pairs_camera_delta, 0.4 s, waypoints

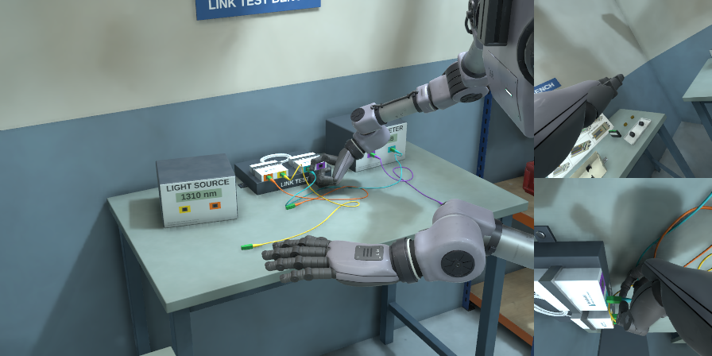R 122 -16 1871, -98 4 18, 6 99 10, 0, tips 14 37 108, 22 55 109, 5 44 69, -11 40 61, -27 37 56. L 85 178 991, -47 71 52, 86 50 9, 29, tips 56 -104 74, 30 -143 97, 5 -153 102, -20 -145 97, -44 -122 85. Base. Camera 789, -3 -92 -40

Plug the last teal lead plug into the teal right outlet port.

R: position x=-6 y=-13 z=+10 rotation rx=+0.2 ry=+0.0 rz=+0.0 grip=+1 thumb thumb_x=+6 thumb_y=+25 thumb_z=-17 index index_x=-2 index_y=-23 index_z=-19 middle middle_x=+0 middle_y=+0 middle_z=-5 ring ring_x=+0 ring_y=+1 ring_z=-3 little little_x=+0 little_y=+1 little_z=-3 | L: position x=-1 y=+0 z=+2 rotation rx=-0.1 ry=+0.1 rz=+0.1 grip=-1 thumb thumb_x=-1 thumb_y=-1 thumb_z=+0 index index_x=+0 index_y=+0 index_z=+0 middle middle_x=+0 middle_y=+0 middle_z=+0 ring ring_x=+0 ring_y=+1 ring_z=+1 | base forward=+0 left=+0 turn_left=+0.0
